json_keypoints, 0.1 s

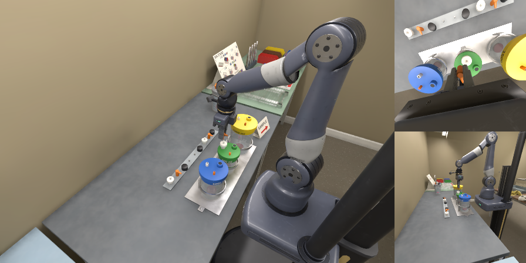R 363 -76 1073, 1 -1 -100, 1 -100 1, 15. Base. Camera 114 561 1636, 39 -67 -63, -86 -52 2
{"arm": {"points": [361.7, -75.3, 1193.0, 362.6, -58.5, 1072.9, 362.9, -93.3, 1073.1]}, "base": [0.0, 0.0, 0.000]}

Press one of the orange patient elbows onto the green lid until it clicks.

{"arm": {"points": [326.5, -71.6, 1183.9, 326.7, -62.0, 1063.8, 326.8, -82.1, 1063.9]}, "base": [0.0, 0.1, 0.000]}
